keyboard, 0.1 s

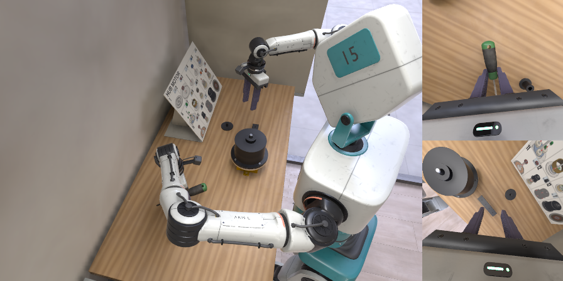R 132 855 956, -8 100 -4, -47 0 88, 50. L -133 982 591, 12 99 4, 29 0 -96, 27. Base. Camera 1052, -3 75 66, 100 4 0

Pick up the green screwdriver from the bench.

R> a1 r11 s22 k1 e1 j2 L> d14 r15 w9 i1 l4 x27
